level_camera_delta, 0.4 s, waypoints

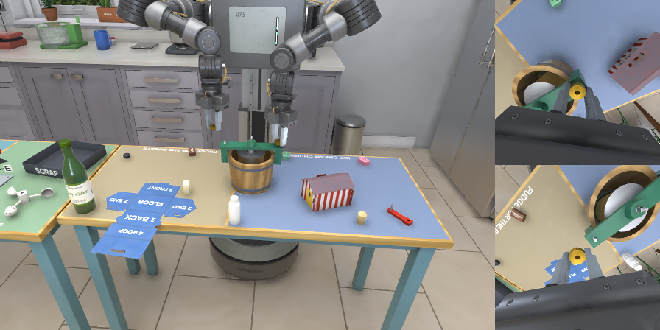R -116 476 1045, 0 100 0, 86 0 -51, 28. L 114 518 1016, 0 100 0, 67 0 -75, 27. Base. Camera 702, 0 52 85, 100 -1 0

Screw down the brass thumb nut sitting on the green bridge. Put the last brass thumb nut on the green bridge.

R525518481500498500472 L501500500500500500473 B500500500
